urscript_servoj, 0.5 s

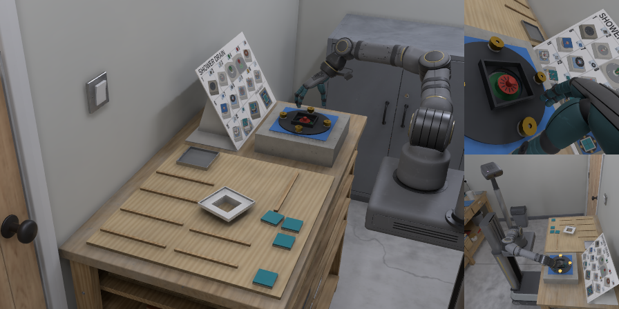R joints 93 71 79 78 -38 60 -57, 453 -311 113, 0 1 -100, 87 49 0, 75, tips 12 -5 105, 18 83 105, 4 84 106. Torso joints 584. Base. Camera 79 1462 947, 30 -81 -50, -93 -36 2
servoj([1.6152, 1.2426, 1.3736, 1.3583, -0.6650, 1.0546, -0.9983])
rq_move(16)
set_thumb([0.012, -0.005, 0.105])
set_index([0.018, 0.083, 0.105])
set_middle([0.004, 0.084, 0.106])
set_torso([0.584])
set_base([0.000, 0.000, 0.0000])

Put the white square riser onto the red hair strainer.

servoj([1.6206, 1.1378, 1.4287, 1.5978, -0.6398, 0.9672, -0.8858])
rq_move(0)
set_thumb([0.012, -0.011, 0.104])
set_index([0.018, 0.089, 0.104])
set_middle([0.004, 0.090, 0.105])
set_base([0.000, 0.000, -0.0004])
